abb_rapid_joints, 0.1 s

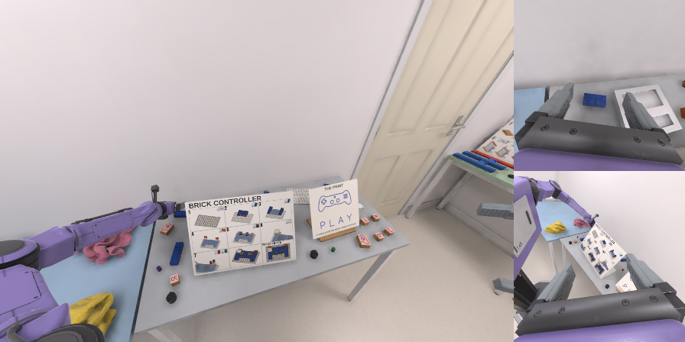R joints 131 99 82 121 126 86 -96, 373 -254 529, 21 90 -39, 91 -4 41, 94. L joints 65 82 83 83 25 19 66, 577 595 114, 75 22 -62, 29 -96 0, 90. Torso joints 793. Base. Head 18 37. Camera 133 27 764, 76 25 -60, 31 -95 0
T_ROB_R: MoveAbsJ [131.0,99.2,81.7,120.7,125.9,86.5,-96.2], vmax, fine, tool0;
T_ROB_R: g_MoveTo 94.0;
T_ROB_L: MoveAbsJ [65.3,81.7,83.5,83.3,25.4,19.1,65.7], vmax, fine, tool0;
T_ROB_L: g_MoveTo 90.0;
Set_torso [793.2];
Set_base [0.0,0.0,0.0];
Set_head [18.2,36.8];

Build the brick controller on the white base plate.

T_ROB_R: MoveAbsJ [131.0,99.2,81.7,120.8,125.9,86.5,-96.3], vmax, fine, tool0;
T_ROB_L: MoveAbsJ [60.5,76.8,85.1,76.9,17.6,16.1,75.5], vmax, fine, tool0;
